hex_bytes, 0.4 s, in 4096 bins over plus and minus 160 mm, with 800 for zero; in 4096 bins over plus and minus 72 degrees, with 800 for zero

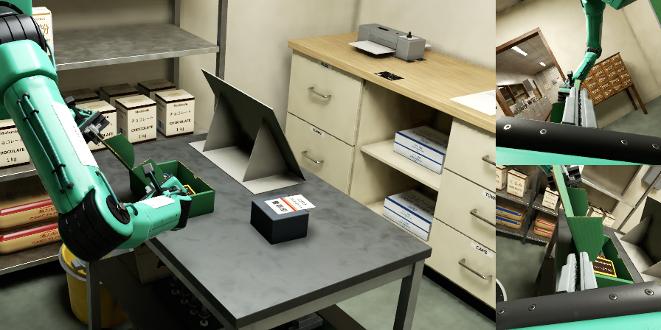R -192 777 1515, -34 22 91, 72 -56 41, 6. L -376 715 1706, 31 -30 -90, -67 60 -43, 2. Base. Camera 1763, 3 42 91, 100 -6 0

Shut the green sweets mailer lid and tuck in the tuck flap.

8288A779B7C16CFB12FF97975557DA8C87FF623FD3800800800
